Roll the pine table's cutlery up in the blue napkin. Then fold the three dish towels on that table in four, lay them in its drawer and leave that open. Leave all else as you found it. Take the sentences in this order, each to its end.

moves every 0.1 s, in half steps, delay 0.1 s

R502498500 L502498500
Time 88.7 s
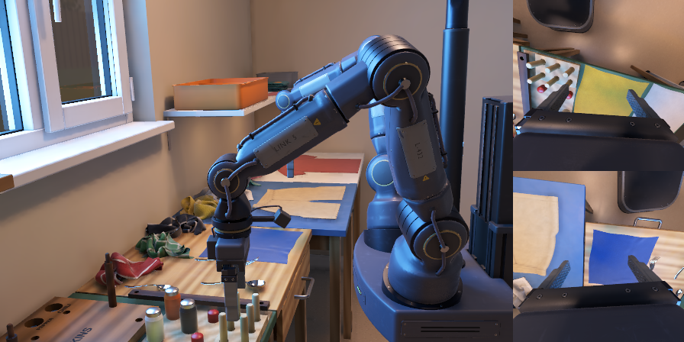C514 R522600649500600500493500400110e584509613 L485613459500600500493500400110e552513452

B501496498
B504485492
B508471484
B511459477
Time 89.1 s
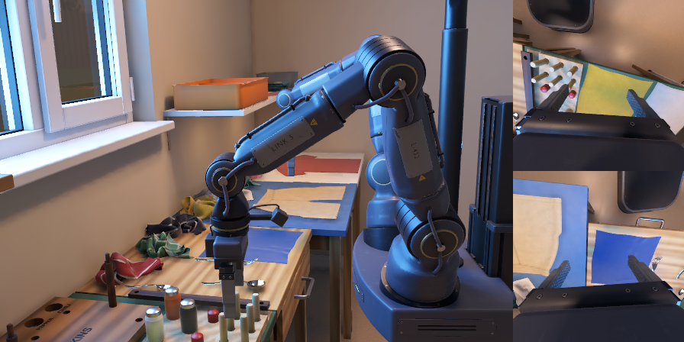C514 R524599657500600501491501400110e585509619 L483613467500600500491501400110e548513459

R501504506 L501498506 B513450473
B515443469
B515442468
B514446470
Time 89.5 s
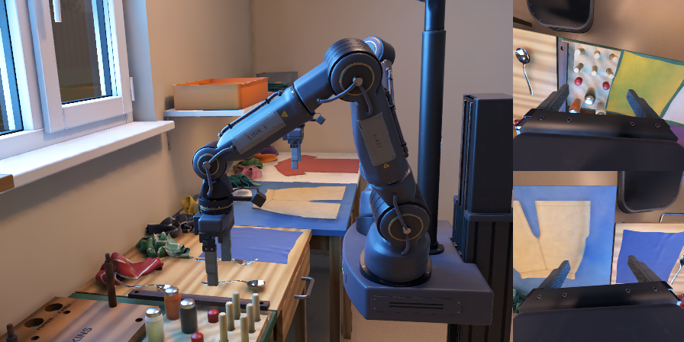C514 R532600688500600500482500402110e589509644 L473613502500600500482500402110e538513488

B512454475
B509464480
B505478487
hold
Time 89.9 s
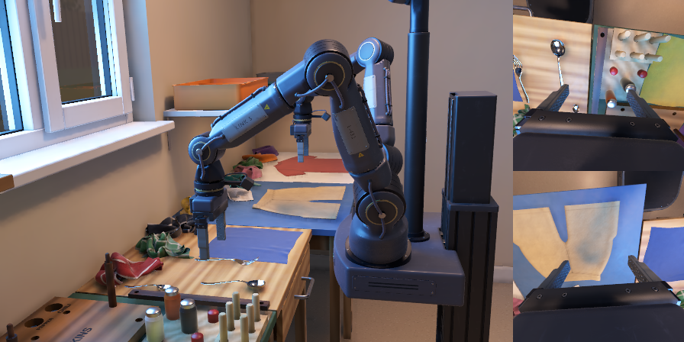C514 R539600708500600500476500403110e593509660 L469613526500600500476500403110e533512508

hold
hold
hold
hold
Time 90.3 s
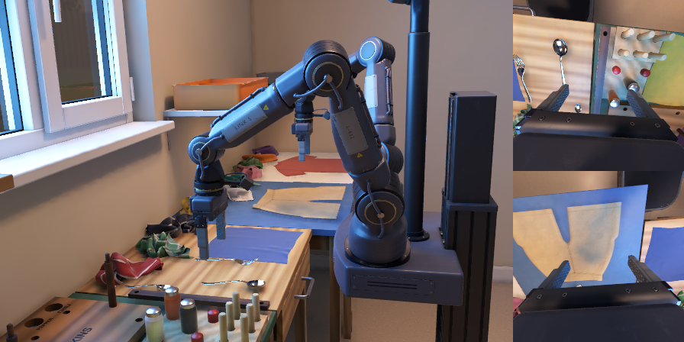C514 R539600707500600500476500403110e593509660 L469613526500600500476500403110e533512508

hold
hold
L502500502500500500490
L506502517
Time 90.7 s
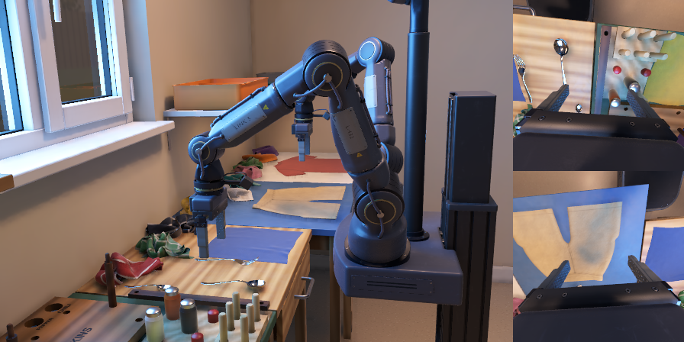C514 R539600708500600500476500403110e593509661 L469613527500600500476500403110e533513508

L512506536500500500471
L520514557
L524522571500500500470
L524532575
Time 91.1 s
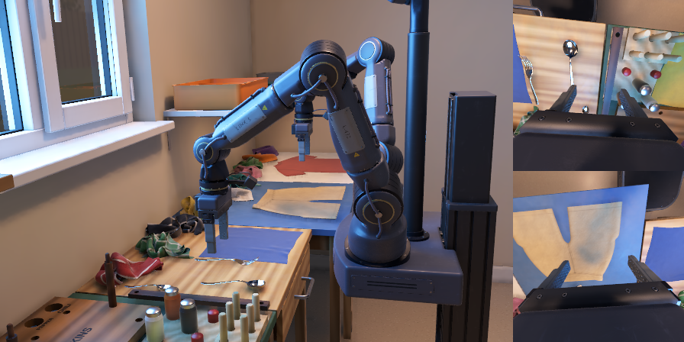C514 R539600708500600500476500403110e593509661 L473616538500600500476500403067e531513511

L523542569500500500481
L522552561
L520560555502500500490
L518568542
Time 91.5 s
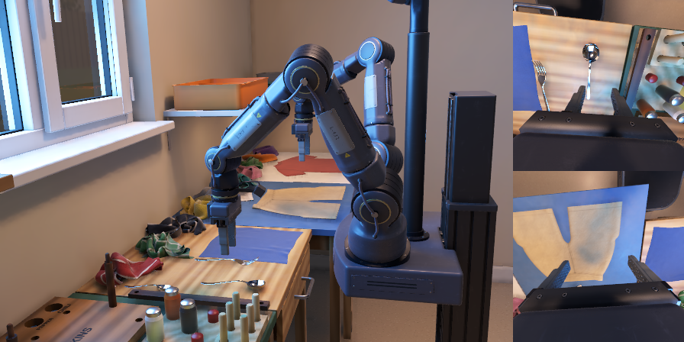C514 R539600708500600500476500403110e593509661 L477627552500600500476500403039e523515518

L515574530500500502497
L510562517
L507546509502500500500
L502522502
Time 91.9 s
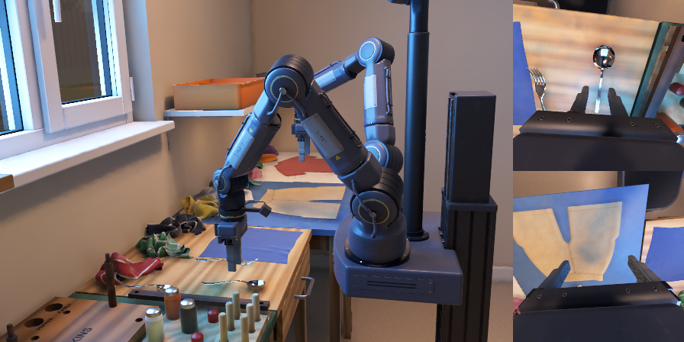C514 R539600708500600500476500403110e593509661 L479641557500600500476500403036e514520525

hold
hold
hold
hold
hold
L502498498
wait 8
L502502498
L502506496
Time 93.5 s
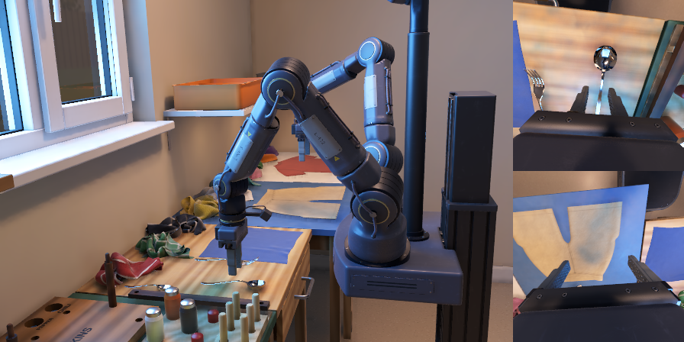C514 R539600708500600500476500403110e593509661 L479642557500600500476500403036e514520525

L503508494
L501510494
L501510494
L500510496
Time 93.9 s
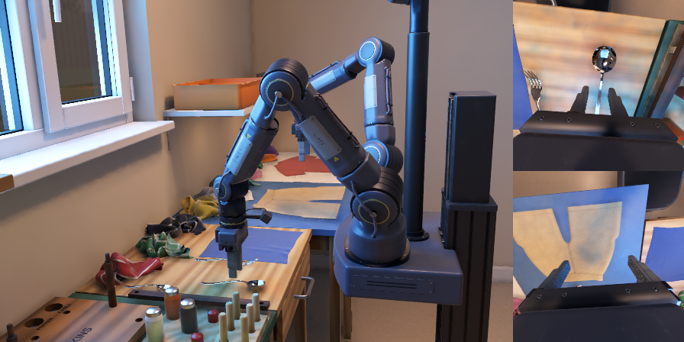C514 R539600708500600500476500403110e593509661 L479644556500600500476500403036e513521525

L502510496
L502510496
L502510496
L502510496
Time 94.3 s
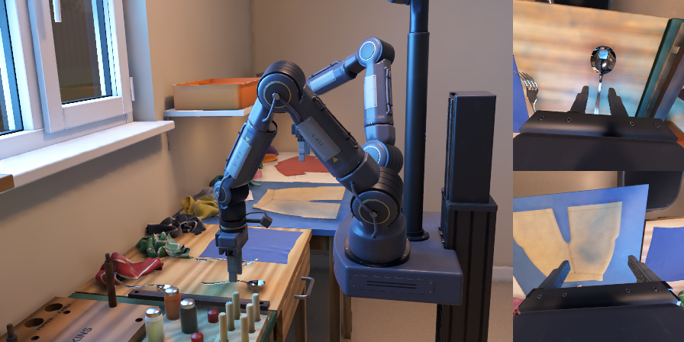C514 R539600708500600500476500403110e593509661 L479646555500600500476500403036e511522526

L500510496
L500510498
L500510498
L502510500500502500500
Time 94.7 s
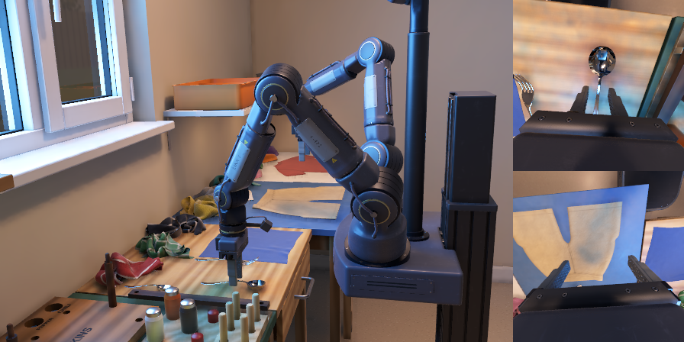C514 R539600708500600500476500403110e593509661 L479649555500600500476500403036e510524527

L502510500
L502510500
L500510498
L502510498
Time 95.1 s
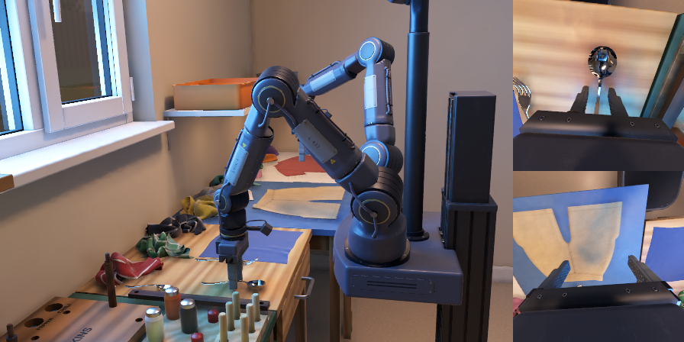C514 R539600708500600500476500403110e593509661 L480651555500600500475500403036e508525528

L502510498
L502500498
hold
hold
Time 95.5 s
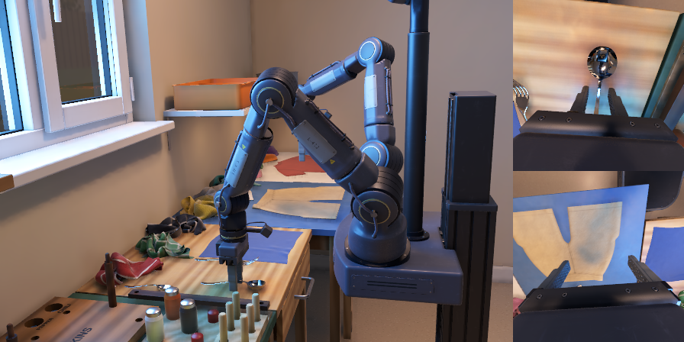C514 R539600708500600500476500403110e593509661 L479652555500600500475500403036e508525528

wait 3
L502496500500500500494
L502494500500498500500
hold
hold
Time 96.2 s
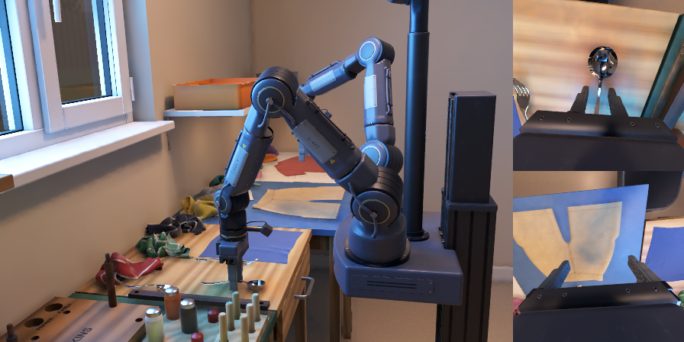C514 R539600708500600500476500403110e593509661 L480651555500600500476500403035e508525528

hold
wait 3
L500500498500500500492
hold
hold
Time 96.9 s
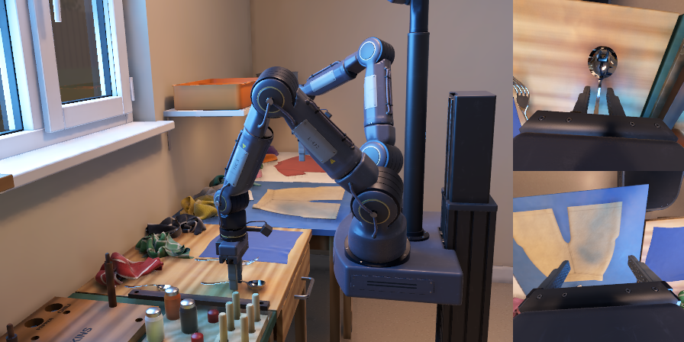C514 R539600708500600500476500403110e593509661 L479651555500600500476500403023e508525528

L502498500500500500492
hold
L502498498500500500494
hold
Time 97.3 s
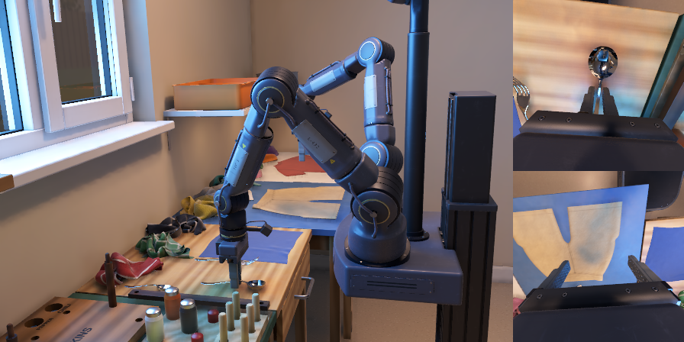C514 R539600708500600500476500403110e593509661 L480651555500600500476500403007e508525528

L500500498500500500497
hold
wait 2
L502500500500500500497
hold
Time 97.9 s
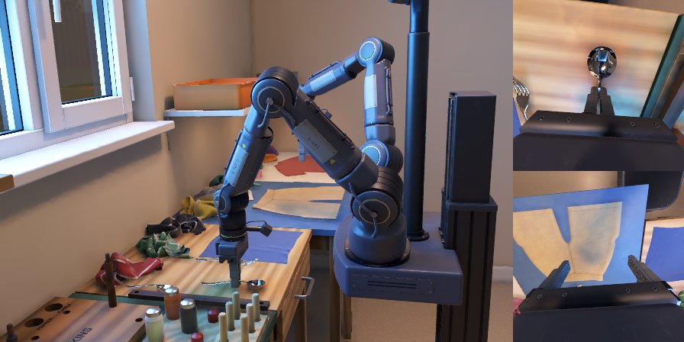C514 R539600708500600500476500403110e593509661 L479651555500600500476500403005e508525528

hold
hold
L502482500500504500500
L504462504502510500500
L504450515502518502500
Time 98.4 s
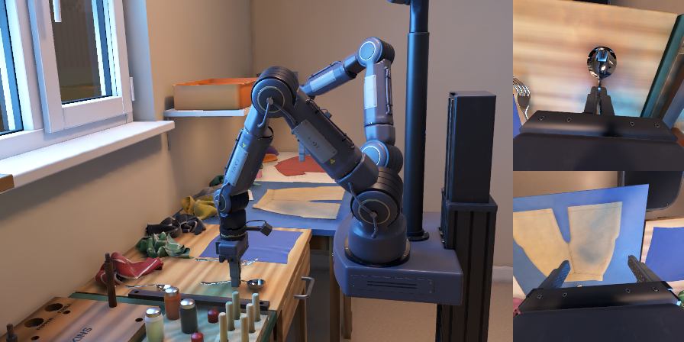C514 R539600708500600500476500403110e593509661 L480649555500600500473500404005e511523526

L508448523500526500500
L510458535500532500500
L512472542500534500500
L515482548500534500500
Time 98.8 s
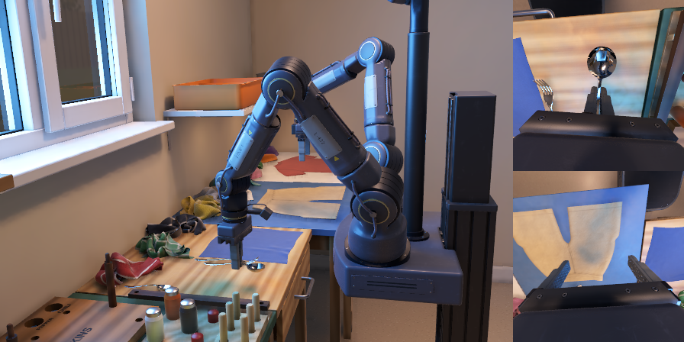C514 R539600708500600500476500403110e593509661 L481639562500600500454500411005e515519526

L514484552500532500500
L516486556500532500500
L516488556500534500500
L518490556502534500500
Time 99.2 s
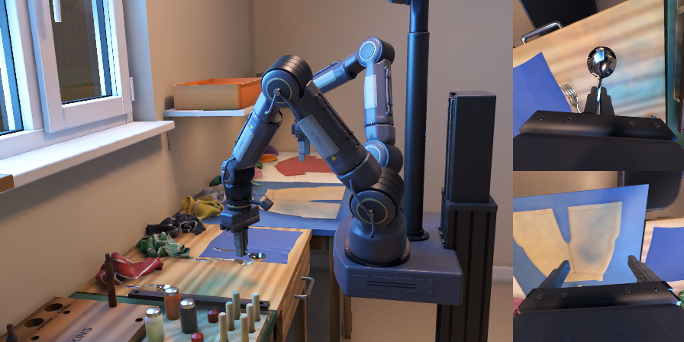C514 R539600708500600500476500403110e593509661 L484636574500600500434500425005e514520531

L518492558502532500500
L518494560500532500500
L518496560500534500500
L516498556500534500500
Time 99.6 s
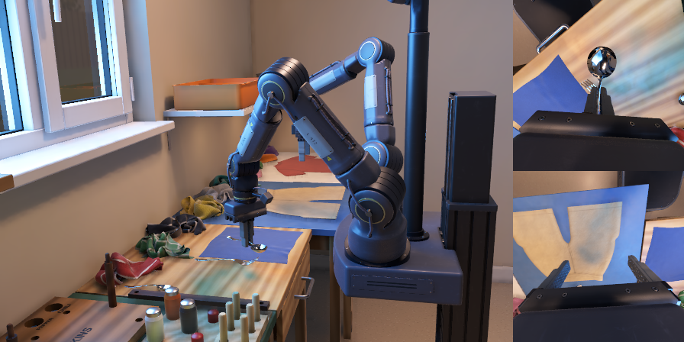C514 R539600708500600500476500403110e593509661 L488635587500600500417500444005e512522537

L516498556500534500500
L516498554502532500500
L516500554502532500500
L516504554500532500500
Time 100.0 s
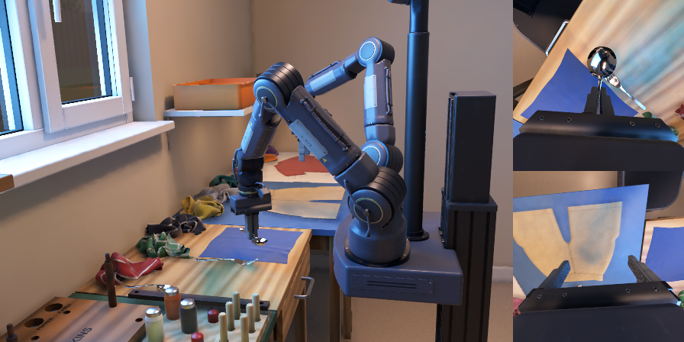C514 R539600708500600500476500403110e593509661 L491635599500600501405500467005e510525544

L516506554500532502500
L516508556502532502500
L516508556500534500500
L516512554500534500500
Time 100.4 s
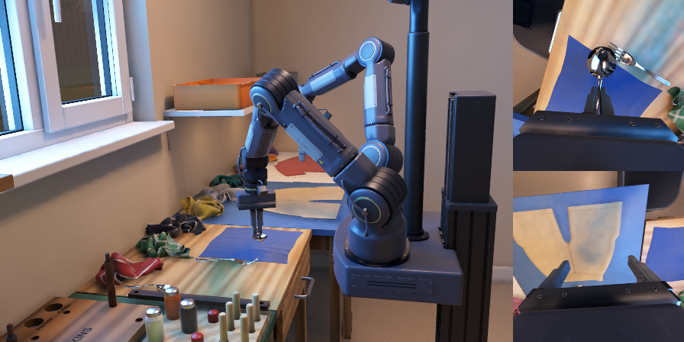C514 R539600708500600500476500403110e593509661 L495636612500600500400500492005e508529553

L516516556500534500500
L516524556500532500500
L514532552502530500500
L510538535502522500500
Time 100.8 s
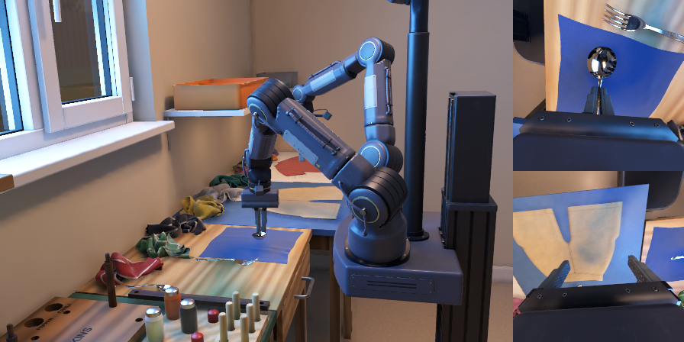C514 R539600708500600500476500403110e593509660 L498641625500600500401500517005e506537563

L506536517502512500500
L504522504e491520511
hold
hold
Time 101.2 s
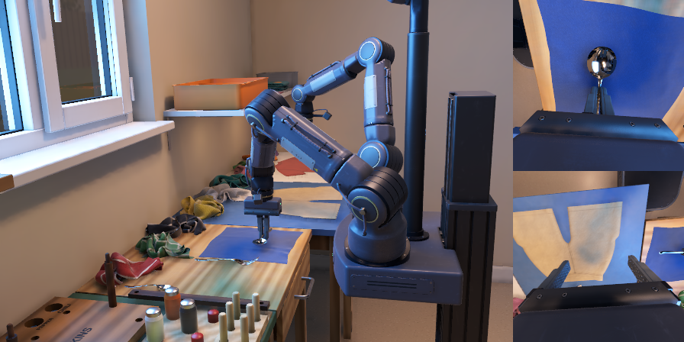C514 R539600708500600500476500403110e593509660 L499647628500600501403500525005e504541566

hold
hold
L500500498
L500502498
L500504498
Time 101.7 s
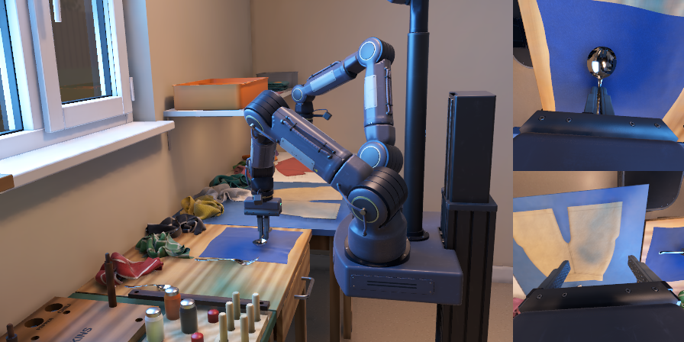C514 R539600708500600500476500403110e593509660 L499648628500600501403500525005e504541566

L500508498498500500500
L500510498
L500508498
L500506498
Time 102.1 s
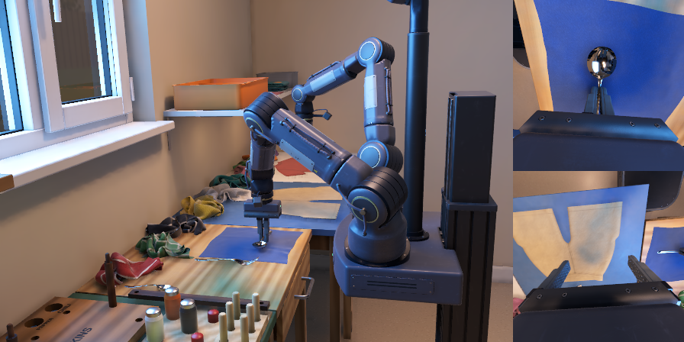C514 R539600708500600500476500403110e593509660 L499650628500600500403500525005e503542567

L500504498
L500502498
hold
hold
L502498498500498500515
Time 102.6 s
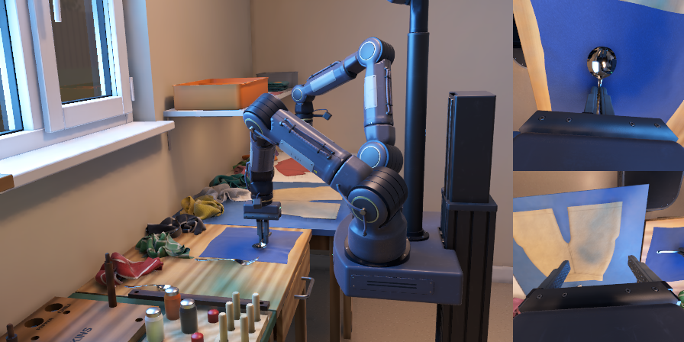C514 R539600708500600500476500403110e593509660 L498651628500600500403500525005e503543568

hold
hold
hold
hold
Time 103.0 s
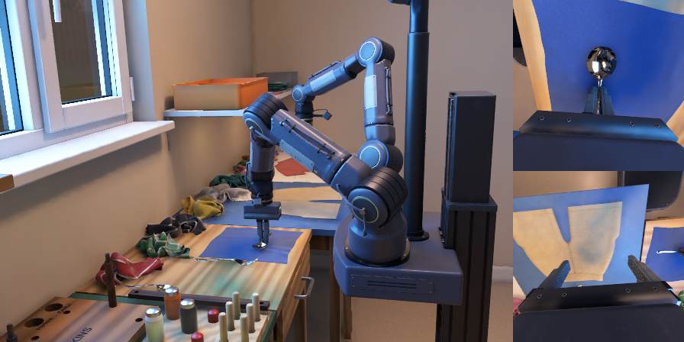C514 R539600708500600500476500403110e593509660 L499651628500600500403500524018e503543568

hold
hold
hold
L500480496
L500460496502498500500
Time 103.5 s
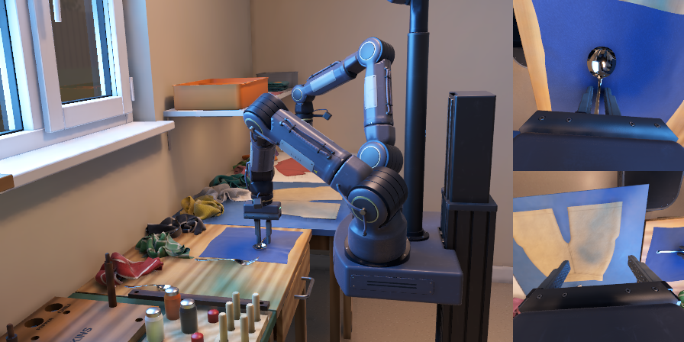C514 R539600708500600500476500403110e593509660 L499649628500600500403500524020e504542567

L495448489502490500500
L490448483500480500500
L484460478500472500500
L483480474500468500500
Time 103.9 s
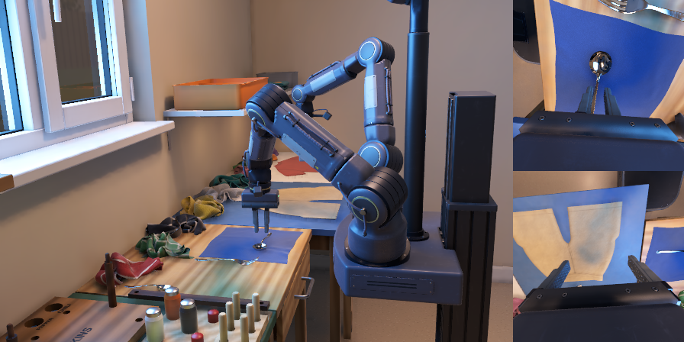C514 R539600708500600500476500403110e593509660 L496639625500600500401500511020e506535562

L479488474500466500500
L477490473500466500500
L477492473500466500500
L479494474500466500500
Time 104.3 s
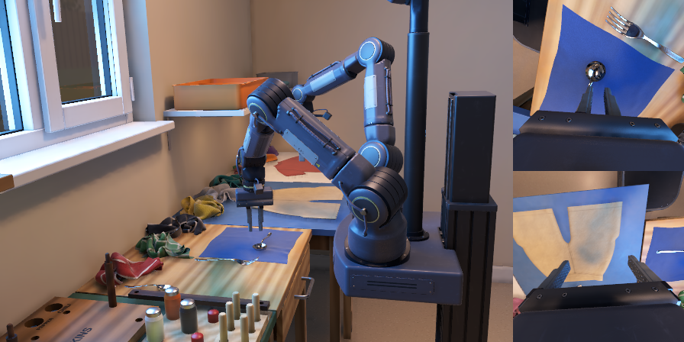C514 R539600708500600500476500403110e593509661 L491637619500600500402500481020e506533558

L479496474500468500500
L477496473500468500500
L477496473500466500500
L479496476500466500500
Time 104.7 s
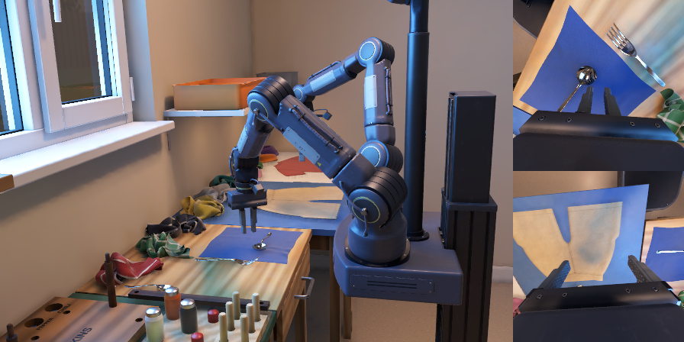C514 R539600708500600500476500403110e593509661 L486637615500600500408500460020e507531555

L479498474500466500500
L479498474500466500500
L479500472500468500500
L479500472500468500503
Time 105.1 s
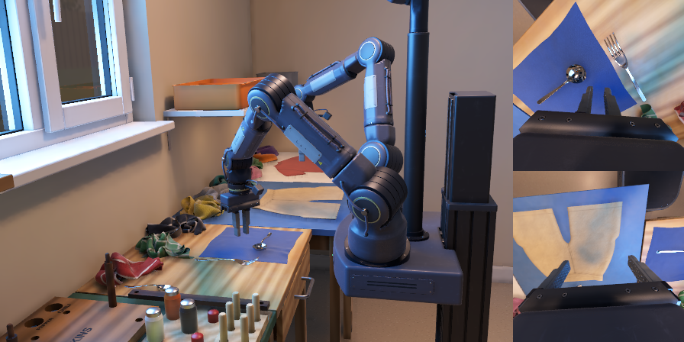C514 R539600708500600500476500403110e593509660 L481637609500600500421500438020e507530553

L479502472500466502500
L479502472500466502500
L479504470500466500500
L477506469500466500504e491504487
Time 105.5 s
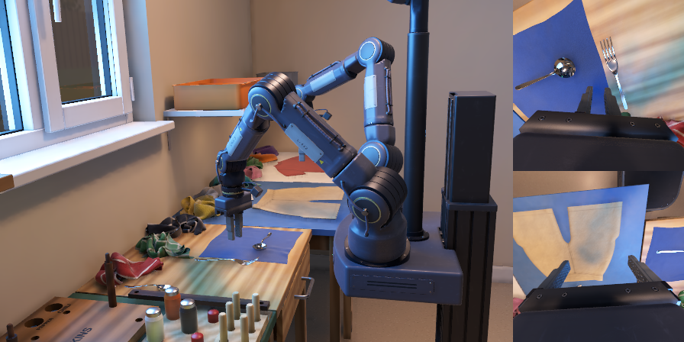C514 R539600708500600500476500403110e593509661 L476637603500600500440500420023e507529551

L479510472500466500500
L481512474500466500500
L483514476500468500500
L484518478500468500500
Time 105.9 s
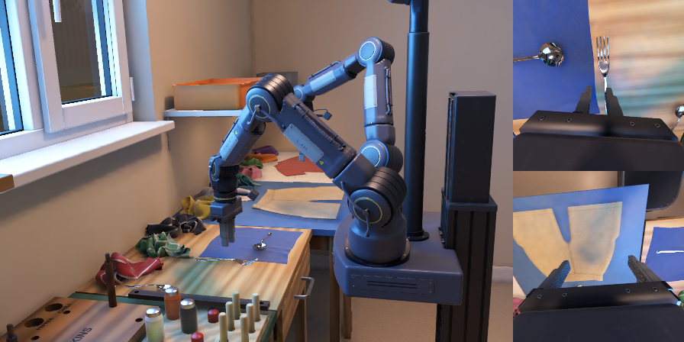C514 R539600708500600500476500403110e593509661 L471640598500600500462500407025e506530549

L490526483500476500500
L495528489502484500500
L496518496
hold
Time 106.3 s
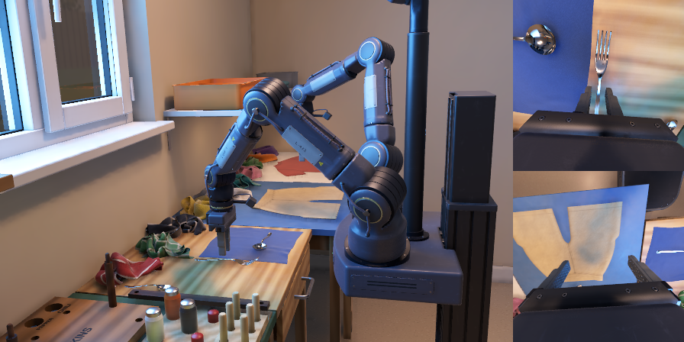C514 R539600708500600500476500403110e593509661 L470645596500600501475501403025e504532550

hold
L502498498
hold
L502504498
L502510496
L500518496498500500500
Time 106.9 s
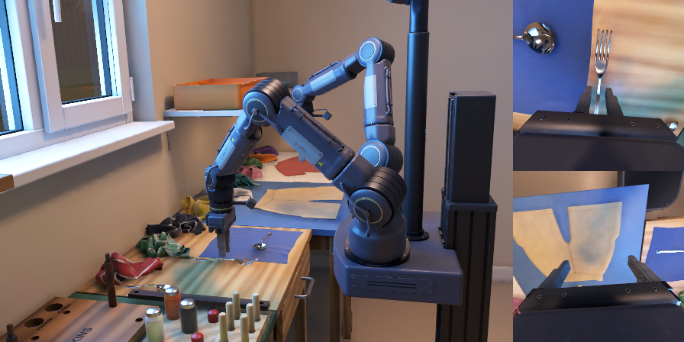C514 R539600708500600500476500403110e593509661 L470646596500600501475501403025e504533551

L500522498
L502520498
L502514498500498500500
L500506498
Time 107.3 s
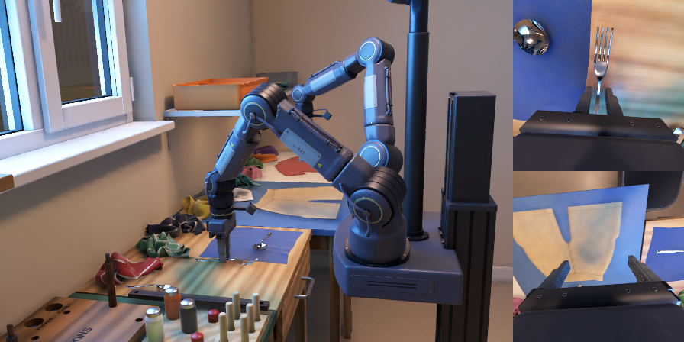C514 R539600708500600500476500403110e593509661 L470651595500600500475500403025e502535553

hold
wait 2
L502498498500500500492
hold
hold
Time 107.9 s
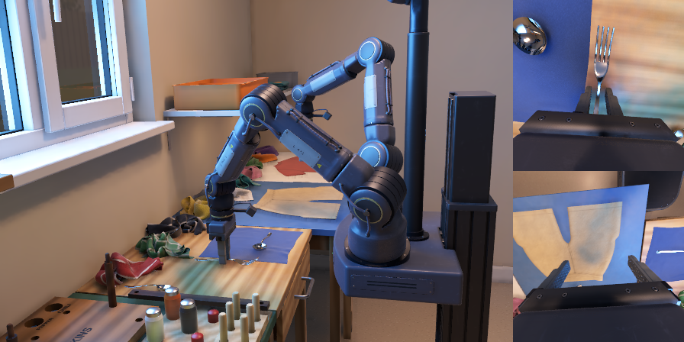C514 R539600708500600500476500403110e593509661 L470651595500600499476499403025e502535553

hold
L500500498500500502493
hold
L502498498500500500496
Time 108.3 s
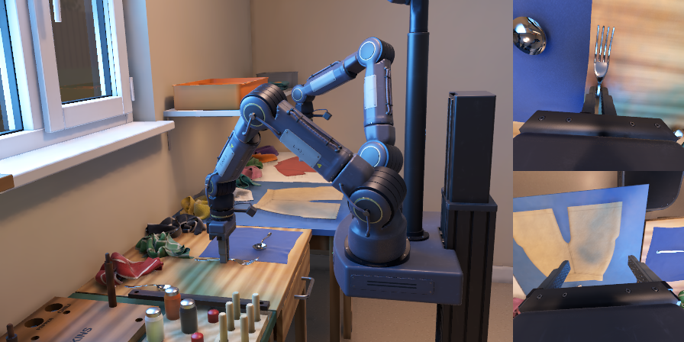C514 R539600708500600500476500403110e593509661 L470651595499600499476499403010e502535553

hold
L500498498502500500497
hold
hold
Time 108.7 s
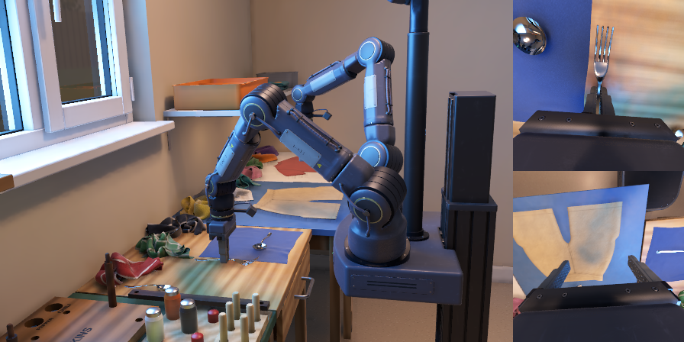C514 R539600708500600500476500403110e593509661 L470651595500600500476500403007e502535553

hold
L504480500500504500500
L506460503500508500500
L509450509500516498500
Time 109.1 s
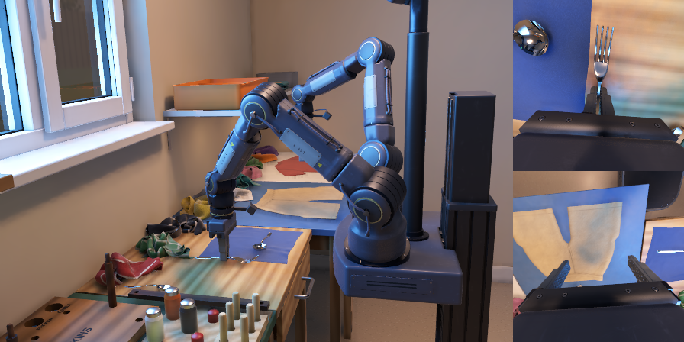C514 R539600708500600500476500403110e593509661 L470647596500600500473500404007e504533551

L512448515500524498500
L516458522500530500500
L519474524500532500500
L521484524500532500500
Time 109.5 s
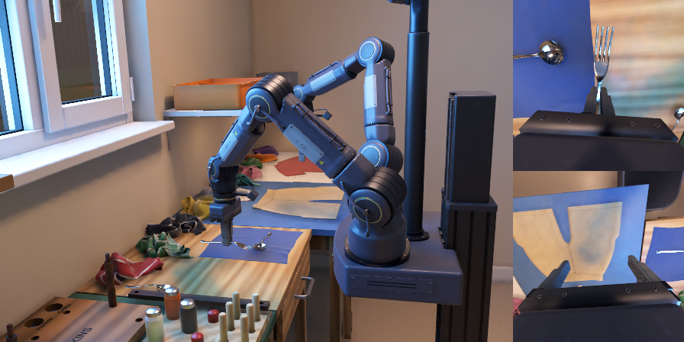C514 R539600708500600500476500403110e593509661 L473639600500600500454500411007e506530550

L523488525500534500500
L523490525500534500500
L525490527500532500500
L523492525500532500500
